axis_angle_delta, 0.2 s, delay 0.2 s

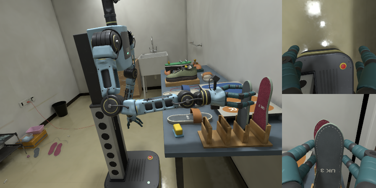R 615 -342 1013, 100 0 -1, 0 -100 1, 51, tips 18 -33 131, 19 34 131, -19 34 131, -19 -33 131. L 14 275 496, 16 24 -96, 99 -7 14, 112, tips 19 66 131, 19 -66 131, -19 -66 131, -19 66 131. Base. Camera 309 -915 1281, -15 92 -37, 98 11 -14

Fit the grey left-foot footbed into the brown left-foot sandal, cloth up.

right position: 0.7 3.2 7.0; rotation: 0.13 0.86 0.50 10.2; gripper: 3.6; thumb: 0.0 1.6 -0.3; index: 0.0 -2.6 -0.6; middle: 0.0 -2.5 -0.6; ring: 0.0 2.5 -0.6
base: 0.0 0.0 0.0
